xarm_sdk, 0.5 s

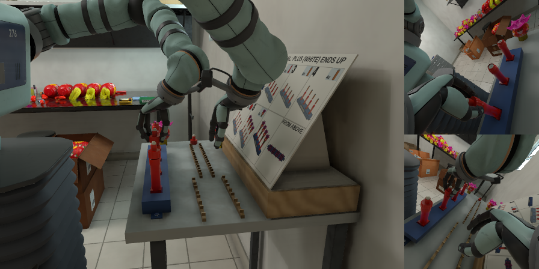R 520 -71 932, -24 1 -97, 4 100 0, 30, tips 13 18 105, 18 60 105, 4 61 105. L 391 55 906, -1 2 -100, 86 -51 -2, 18, tips 14 -22 104, 17 -51 105, 3 -53 104. Base. Camera 405 -629 1107, 14 95 -28, 99 -15 0
right.set_servo_cartesian([519.6, -71.1, 932.1, -179.9, -13.7, 177.4])
right.set_gripper_position(321)
right.move_thumb(13.0, 17.6, 104.5)
right.move_index(18.1, 60.5, 105.3)
right.move_middle(3.9, 60.8, 105.4)
left.set_servo_cartesian([390.5, 55.1, 906.0, -178.8, -0.4, 59.4])
left.set_gripper_position(185)
left.move_thumb(13.8, -22.1, 104.5)
left.move_index(17.0, -51.2, 105.3)
left.move_middle(3.4, -53.3, 104.5)
base.move(0.0, 0.0, 0.0)

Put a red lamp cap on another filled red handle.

right.set_servo_cartesian([519.6, -71.4, 932.1, -179.9, -13.7, 177.4])
right.set_gripper_position(320)
right.move_thumb(13.1, 17.0, 104.6)
right.move_index(18.1, 60.0, 105.4)
right.move_middle(3.9, 60.4, 105.4)
left.set_servo_cartesian([392.9, 52.6, 905.5, -178.6, -1.5, -4.5])
left.set_gripper_position(27)
left.move_thumb(12.8, -35.2, 100.5)
left.move_index(16.7, -42.0, 102.2)
left.move_middle(3.7, -50.1, 103.2)
base.move(0.0, -0.1, 0.0)
